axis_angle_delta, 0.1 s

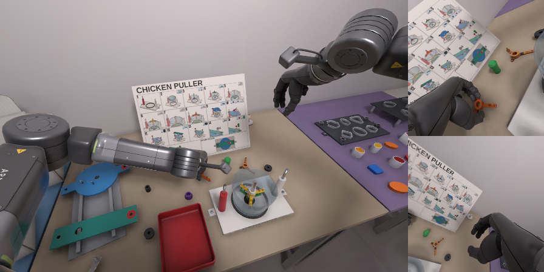R 521 -181 286, 5 1 -100, 98 18 5, 24, tips 15 27 125, 24 67 125, 6 66 126, -10 40 66, -21 39 59. L 478 52 18, 5 0 -100, -99 9 -5, 29, tips 15 -25 124, 24 -69 125, 6 -69 125, -10 -40 66, -21 -39 59. Base. Camera 86 6 547, 75 6 -66, 8 -100 0

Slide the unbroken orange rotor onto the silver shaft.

right position: 0.0 0.0 0.0; gripper: 2.4; thumb: 0.0 0.0 0.0; index: 0.0 0.0 0.0; middle: 0.0 0.0 0.0; little: 0.0 0.0 0.0
left position: 0.0 0.0 0.0; gripper: 2.2; thumb: 0.0 -0.4 0.0; index: 0.0 0.5 0.0; middle: 0.0 0.5 0.0; ring: 0.0 0.0 0.0; little: 0.0 0.0 0.0
base: 0.0 0.0 0.0
